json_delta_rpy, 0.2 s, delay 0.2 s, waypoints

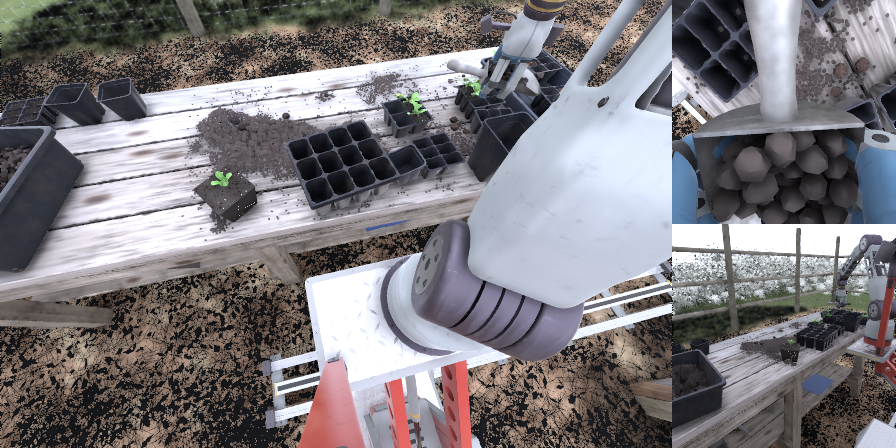R 642 -317 1116, 1 -6 -100, 83 -55 4, 8, tips 19 -16 144, 18 9 141, -18 11 141, -18 -10 140. Base. Camera 207 176 1470, 42 -10 -90, -22 -97 0

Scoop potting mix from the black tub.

{"arm": {"position": {"x": -8.2, "y": -5.0, "z": -16.5}, "rotation": {"roll": 17.4, "pitch": -9.7, "yaw": -18.1}, "grip": 0.00, "thumb": {"thumb_x": -0.1, "thumb_y": 15.7, "thumb_z": -6.0}, "index": {"index_x": 0.0, "index_y": -20.6, "index_z": -8.7}, "middle": {"middle_x": 0.0, "middle_y": -21.9, "middle_z": -9.0}, "ring": {"ring_x": 0.0, "ring_y": 19.5, "ring_z": -6.5}}, "base": {"forward": 0.1, "left": -0.6, "turn_left": 0.0}}
